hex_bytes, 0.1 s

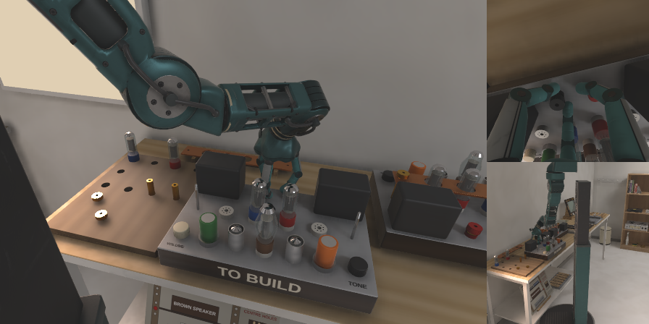R 81 411 558, 0 100 0, 52 0 -85, 30, tips 0 -24 153, 20 12 153, -20 12 152. Base. Camera 497, 1 52 85, 100 -2 0

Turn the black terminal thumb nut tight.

7CB79F7FF800800800CC38008008008008008008008008007FF8007FD
